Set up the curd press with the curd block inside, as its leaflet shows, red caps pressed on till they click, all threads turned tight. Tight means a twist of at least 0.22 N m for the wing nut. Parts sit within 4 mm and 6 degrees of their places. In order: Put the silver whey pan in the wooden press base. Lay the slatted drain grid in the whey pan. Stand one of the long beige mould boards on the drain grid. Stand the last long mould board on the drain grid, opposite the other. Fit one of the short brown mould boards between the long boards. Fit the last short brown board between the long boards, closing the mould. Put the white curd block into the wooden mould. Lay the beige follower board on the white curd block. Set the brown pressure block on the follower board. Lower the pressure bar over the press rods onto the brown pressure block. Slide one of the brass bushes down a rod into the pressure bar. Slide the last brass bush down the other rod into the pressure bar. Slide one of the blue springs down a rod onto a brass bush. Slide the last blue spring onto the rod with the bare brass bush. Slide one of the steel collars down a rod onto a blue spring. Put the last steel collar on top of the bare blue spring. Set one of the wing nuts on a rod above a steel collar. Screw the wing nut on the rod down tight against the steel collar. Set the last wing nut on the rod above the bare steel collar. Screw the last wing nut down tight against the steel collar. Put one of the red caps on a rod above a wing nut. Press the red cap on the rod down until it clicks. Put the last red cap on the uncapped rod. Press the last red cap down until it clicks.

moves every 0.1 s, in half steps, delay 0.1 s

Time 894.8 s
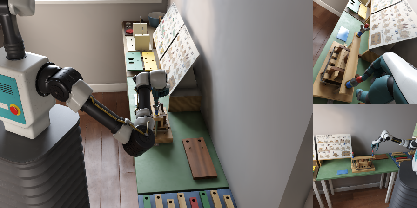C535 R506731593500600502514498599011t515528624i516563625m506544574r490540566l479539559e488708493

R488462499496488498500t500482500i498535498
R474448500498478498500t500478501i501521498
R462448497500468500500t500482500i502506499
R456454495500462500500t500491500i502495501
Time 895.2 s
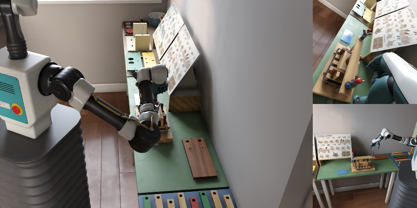C535 R504725592500600500504500600045t515510625i514596624m506544574r490540566l479539559e492701492

R456458495500458500500i501494501
R456460497500456500500
R456464499500458502500
R454466499500458502500
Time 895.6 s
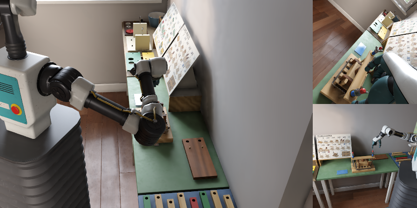C535 R495717591500600500476500597048t515504624i515590626m506544574r490540566l479539559e497692491

R450470498500458500500
R448472496500458500500
R448478496500460500500
R452482497500462500500
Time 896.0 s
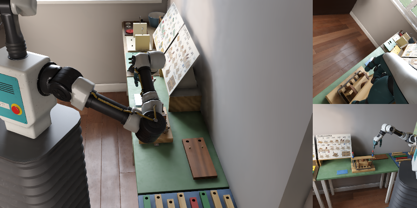C535 R485711589500600501446499584048t515504625i515590626m506544574r490540566l479539559e497694497

R460490499498470500500
R472494500498480500500
R484496501498490500500
hold
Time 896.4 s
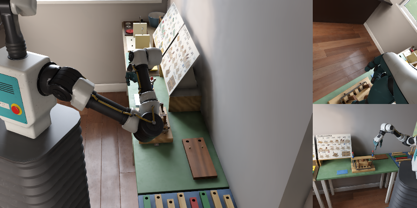C535 R479710589500600500434500575048t515504625i515590626m506544574r490540566l479539559e495699503

hold
hold
hold
hold
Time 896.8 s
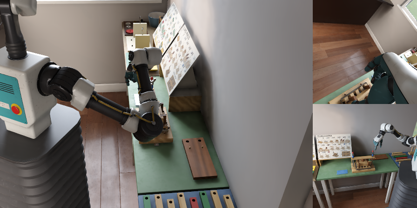C535 R479710589500600500433500575048t515504625i515590626m506544574r490540566l479539559e495700504

hold
hold
hold
hold
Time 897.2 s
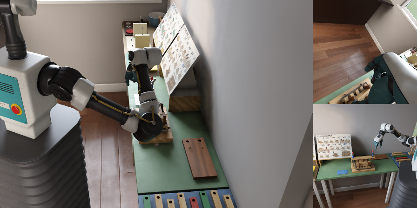C535 R479710589500600500433500575048t515504625i515590626m506544574r490540566l479539559e495700504

done
